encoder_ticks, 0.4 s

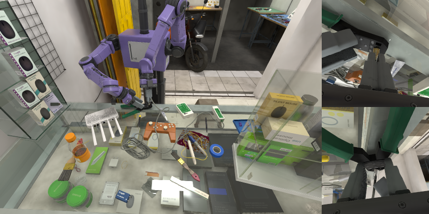R joints 79 14 98 74 -38 -87 -42, 482 100 1031, -34 59 -74, -86 -51 0, 34. L joints 161 1 27 132 -72 -35 140, 451 144 1049, 50 16 -85, -52 84 -15, 4. Torso joints 814. Base. Camera 1099 385 1608, -72 -19 -67, -24 97 -1
2943,2212,3168,2885,1616,1057,1569,34,3876,2058,2359,3551,1231,1651,3636,4,814,0,0,2048

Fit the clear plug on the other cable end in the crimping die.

2941,2207,3165,2880,1611,1058,1567,34,3881,1957,2397,3559,1173,1589,3780,0,814,0,0,2048
